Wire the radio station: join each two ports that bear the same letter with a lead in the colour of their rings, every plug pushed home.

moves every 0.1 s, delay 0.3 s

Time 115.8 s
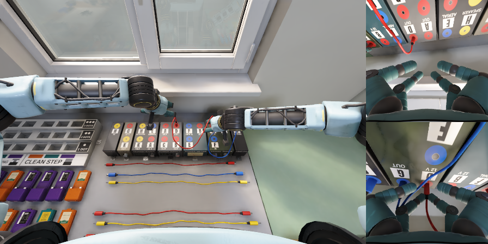C553 R536637344491586551402500483032t519476609i519524609m481509630r481490630e602555285 L478610343510587549402501518032t519524609i519476609m481484631r481516631e403546289 E500553

hold
hold
Rm500510500r500491500
Rm500512499r500488499
Rm500510498r500489498
R500500499m500507499r500492499
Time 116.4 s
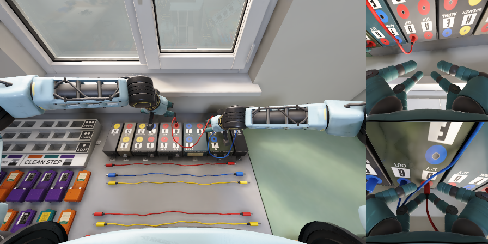C553 R537637343491586549402500482032t519476609i519524609m481509631r481491631e602554284 L478610343510587549402501518032t519524609i519476609m481484631r481516631e402546289 E500553

Rm500500501r500500501
Rm500497502r500503502
hold
Rm500497501r500503501
Rm500498500
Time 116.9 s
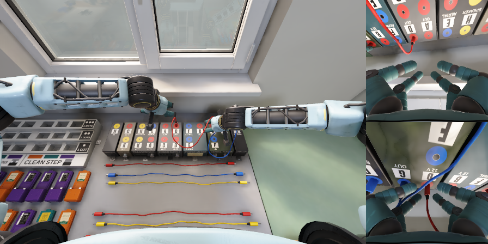C553 R537637343491587549402500483032t519476609i519524609m481520629r481480629e602554284 L478610343510587549402501518032t519524609i519476609m481484631r481516631e402546289 E500553

hold
hold
hold
R500493498e499494501 L497501494
R500485497 L493503488499501501500
R501470495 L485507478496504505500
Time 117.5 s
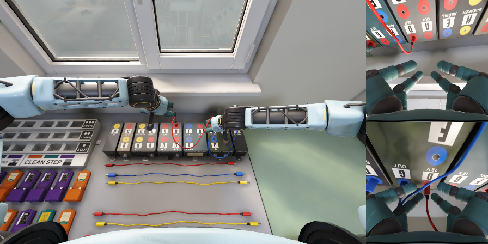C553 R537637343491587549402500483032t519476609i519524609m481516631r481485631e602554284 L478610343510587549402501518032t519524609i519476609m481484631r481516631e402546289 E500553

R501456491 L478511468492508510500
R503447486 L472513462486513516500e490491492
R506445478 L469513458482518522500e496491496
R510450468497497497500 L468513458478521526500e503490501
R513459460494494493500 L469513459477523527500e507492504
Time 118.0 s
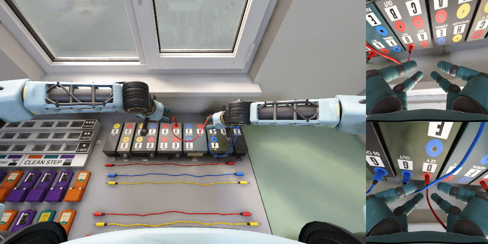C553 R537628341491586549402500483032t519476609i519524609m481516631r481485631e604550282 L473612336507590544403496523032t519524609i519476609m481484631r481516631e399546286 E500553

R515473455488488486500 L471513462477522526500
R516485454483483479500 L473512464479520525500
R516496456479479475500e490481506 L475511467480519523500
R515504458477477472500 L477511469481518522500
R515509461476477472500 L477512470482518522500
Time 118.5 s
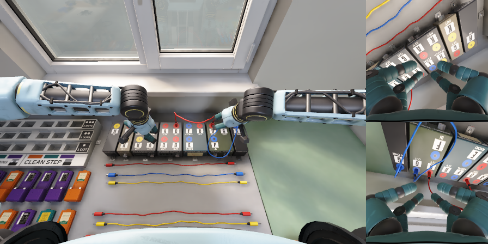C553 R541611328495590543403506475032t519476609i519524609m481516631r481485631e611541274 L460618320484597519418476553032t519524609i519476609m481484631r481516631e399543286 E500553

R514513462476477471500 L478512471482518521500
R513516464476477472500 L478512471482517521500
R513518465476477471500 L479512472482517521500
R512520466476477471500 L479513472483517521500
R511522468477477472500 L479514472483517521500
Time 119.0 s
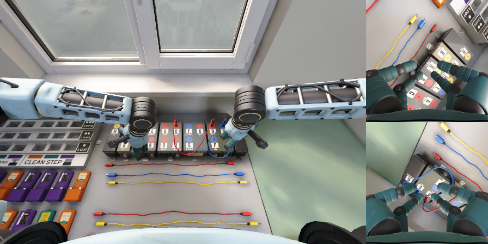C553 R548613311521596516423527443032t519476609i519524609m481516631r481485631e606536278 L450623307458591503443471577032t519524609i519476609m481484631r481516631e404543290 E500553

R510523468477477472500 L479515473483517521500
R509525470477477472500 L479515473483517521500
R509526470477477472500e446522527 L480517474483517521500
R509527471477477472500 L479518474483517520500
R510530471478478473500 L478520474484516519500
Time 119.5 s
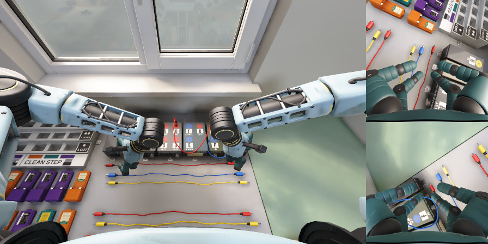C553 R554622298555584499457527414032t519476609i519524609m481516631r481485631e591537289 L441628296433575496471479593032t519524609i519476609m481484631r481516631e412547294 E500553

R511533472479479475500 L477523474486514516500
R511536476484484481500 L478525476490510512500
R511536481490489488500 L480526480494506507500
R508531488495494494500 L485522487
R506523493 L491517492
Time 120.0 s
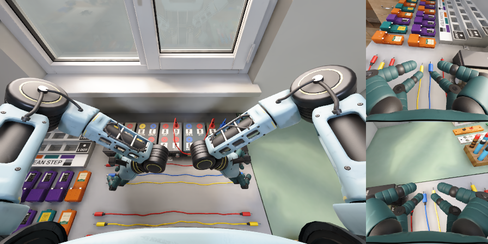C553 R558634287582557498493507400032t519476609i519524609m481516631r481485631e570550298 L432636286416554498496496600032t519524609i519476609m481484631r481516631e421556297 E500553

L496511496
R501506498
hold
hold
hold
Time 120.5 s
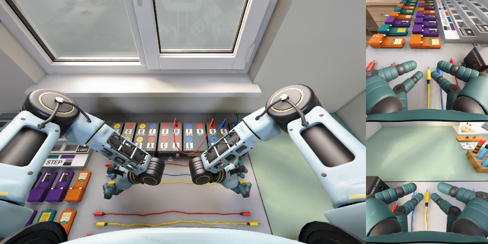C553 R561644283587550501500500400032t519476609i519524609m481516631r481485631e563561299 L427644282413550500500500600032t519524609i519476609m481484631r481516631e423562297 E500553

hold
hold
hold
R503503500500501500500 L498502501500502500500
R505506501500502500500 L496506502500503500500e504501501
R506513501500503500500 L494512502500506500500
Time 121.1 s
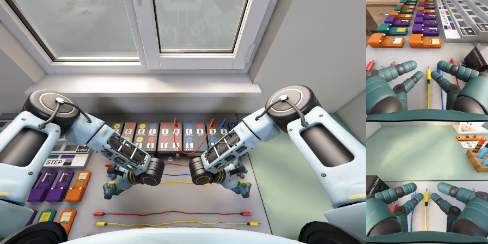C553 R561644283587550501500500400032t519476609i519524609m481516631r481485631e563561299 L427644282413550500500500600032t519524609i519476609m481484631r481516631e423563297 E500553

R505517501500504500500 L495517502500507500500
R504519500 L497518501500507500500
R502517500 L498517500
R501513499 L499513499
R500509499 L500510499
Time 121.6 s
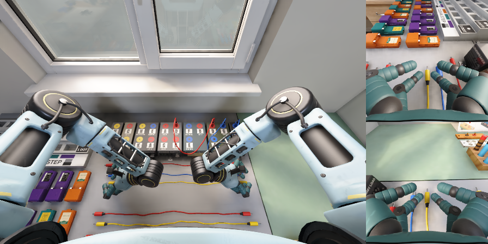C553 R562647284587550498498500400032t519476609i519524609m481516631r481485631e564563298 L426647283414550504505500600032t519524609i519476609m481484631r481516631e424563297 E500553

R500506499r500499500
Rr500496501
Rr500495501
Rm500499500r500494501 Lm500501500
Rr500494501 Lm500502500
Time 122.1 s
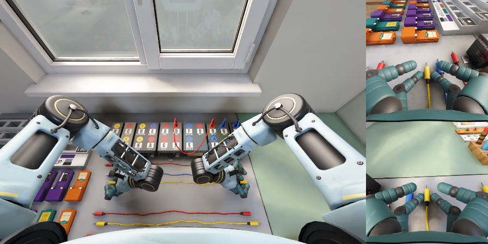C553 R563652284587550497496500400032t519476609i519524609m481516631r481487631e564567298 L425652284414550507508500600032t519524609i519476609m481484631r481516631e426567297 E500553

Lr500499501
Rm500499501 Lr500498501
Rr500498501 Lm500518495r500483495
Rr500499501 Lm500518494r500483495
Rr500502501 Lm500516495
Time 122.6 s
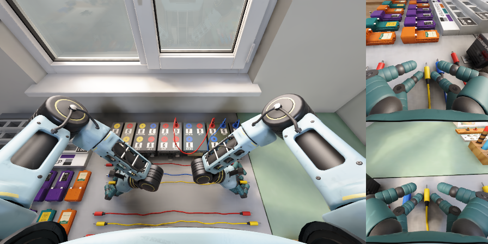C553 R563652284587550497496500400032t519476609i519524609m481515631r481483631e563567298 L425652284414550507509500600032t519524609i519476609m481484631r481516631e426567297 E500553

hold
Lr499486495
Rm500499498r500503498 Lr499486495
Rr500505497 Lr499486495
Rm500498497r500506496 Lr499486495
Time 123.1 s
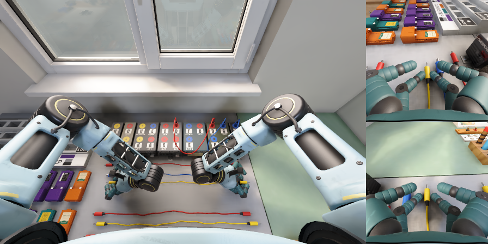C553 R563652284587550497496500400032t519476609i519524609m481516632r481483632e563567298 L425652284414550508509500600032t519524609i519476609m481490631r481513632e426567297 E500553

Rr500506497 Lr499487495
Rm500497498r500502499 Lr499487495
Rm500497500r500498502
Rm500497501r500496502
Rm500497503r500495503
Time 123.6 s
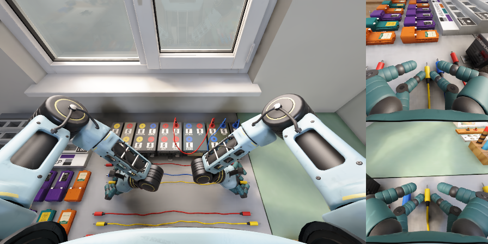C553 R563652284587550497496500400032t519476609i519524609m481516630r481488629e563567298 L425652284414550508509500600032t519524609i519476609m481490631r481513632e426567297 E500553

Rm500496503r500493503
Rm500498503r500492504
Rm500489499r500507500
Rm500482493r500520495
Rr500520494
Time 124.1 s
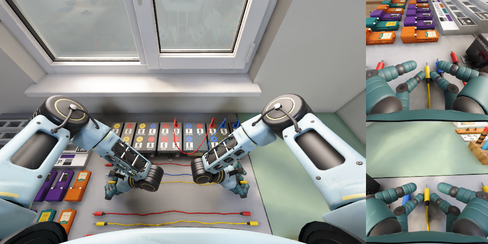C553 R563652284587550496496500400032t519476609i519524609m481514632r481485631e563567298 L425652284414550508509500600032t519524609i519476609m481490631r481513632e426567297 E500553

Rm499487495r499515495
Rm499488495r498513495
Rm499488495r498513496
Rm499488495r498512496
Rm498488495r498512496
Rm498488495r497512496
